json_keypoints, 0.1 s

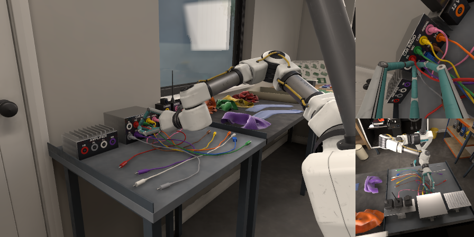R 816 -78 74, 96 2 -29, -29 0 -96, 0, tips 0 -8 196, 1 7 199, -4 2 199. Base. Camera 88 522 357, 64 -72 -26, -75 -66 0
{"arm": {"points": [701.4, -80.3, 108.5, 819.2, -78.3, 83.4, 813.4, -78.4, 64.2], "thumb": [0.0, -7.9, 195.8], "index": [1.3, 7.1, 198.7], "middle": [-3.9, 1.5, 199.4]}, "base": [0.0, 0.0, 0.000]}

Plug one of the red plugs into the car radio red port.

{"arm": {"points": [713.5, -85.0, 105.3, 831.3, -84.4, 80.2, 825.2, -84.4, 60.3], "thumb": [0.0, -7.9, 196.9], "index": [-3.7, -1.9, 195.7], "middle": [7.1, -4.5, 195.4]}, "base": [0.0, -0.1, 0.000]}
